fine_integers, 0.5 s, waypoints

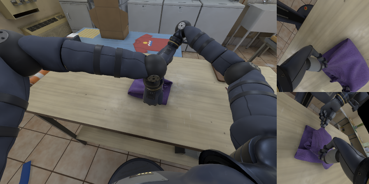R 548 -260 932, 9 11 -99, -58 82 4, 0, tips 16 37 126, 25 49 125, 7 52 126, -10 43 56, -22 42 51. L 413 -162 932, 62 -48 -61, 53 -32 79, 0, tips 16 -36 126, 22 -47 125, 8 -48 125, -10 -43 56, -22 -42 51. Base. Head -14 50. Camera 125 -19 1307, 62 -16 -76, -24 -97 0
54785,-26025,93233,-9105,28806,1249,0,1565,3698,12564,2465,4916,12537,665,5159,12571,-1003,4332,5576,-2185,4195,5102,41303,-16175,93160,20064,10667,4543,0,1577,-3553,12612,2218,-4695,12457,779,-4782,12516,-997,-4330,5568,-2188,-4166,5072,0,0,0,-2463,8705

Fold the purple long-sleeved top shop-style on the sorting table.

54152,-26924,91599,-9464,28702,1281,0,1752,6446,11452,2048,3808,12087,560,3996,11952,-1015,4360,5552,-2147,4194,5106,40601,-16987,91108,19955,10175,4928,0,1716,-6434,11479,1924,-3605,11924,453,-3749,11933,-1010,-4356,5555,-2148,-4167,5066,1,0,-4,-2471,8703
